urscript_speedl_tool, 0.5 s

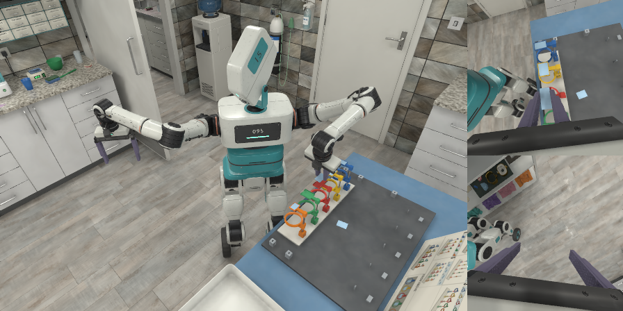R -530 845 1017, 0 100 0, -100 0 -8, 128. L 322 875 903, 19 93 33, 71 10 -70, 26. Base. Camera 1079, -3 64 77, 100 5 0

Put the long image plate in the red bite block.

speedl(in_tool([0.000, 0.000, 0.000, 0.00, 0.00, 0.00]), a=5) # right
rq_move(0) # right
speedl(in_tool([-0.016, 0.004, 0.040, -0.01, 0.00, 0.02]), a=5) # left
rq_move(253) # left
set_base([0.000, 0.000, 0.000])
